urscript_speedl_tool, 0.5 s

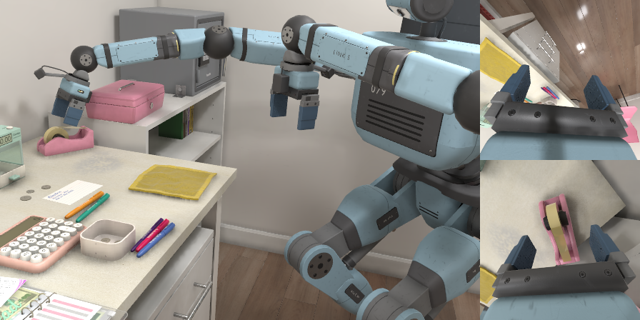R -479 394 1364, -30 93 -23, -60 0 80, 94. L 129 265 1020, 0 100 0, 48 0 -87, 94. Camera 494, 2 34 94, 100 -6 0

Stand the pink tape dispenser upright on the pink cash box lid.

speedl(in_tool([-0.048, -0.003, 0.093, 0.00, 0.00, 0.00]), a=5) # right
rq_move(0) # right
speedl(in_tool([0.000, 0.000, 0.000, 0.00, 0.00, 0.00]), a=5) # left
rq_move(0) # left
